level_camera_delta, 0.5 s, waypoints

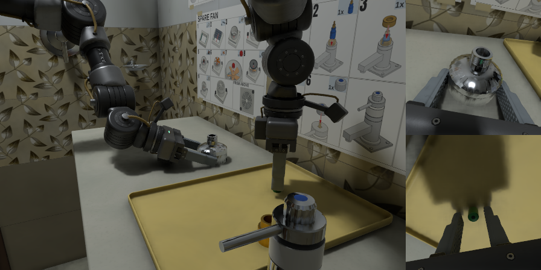R 135 234 474, 0 100 0, -26 0 -97, 32. L 10 250 640, 92 37 15, 17 0 -99, 71. Camera 264, 0 30 95, 100 1 0

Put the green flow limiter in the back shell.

R500495500500500500476 L500500500500500500491
